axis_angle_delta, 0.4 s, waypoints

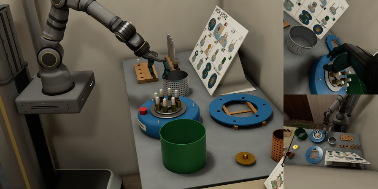R 533 -118 146, 0 0 -100, 100 3 0, 23, tips 13 21 104, 20 57 105, 5 57 105. Base. Camera 693 -1377 734, -16 87 -46, 99 13 -10

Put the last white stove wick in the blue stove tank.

position: -2.8 15.7 -1.6; rotation: 0.10 -0.05 0.99 3.1; gripper: 2.3; thumb: 0.0 0.0 0.0; index: 0.0 0.0 0.0; middle: 0.0 0.0 0.0
base: 0.0 0.0 0.0
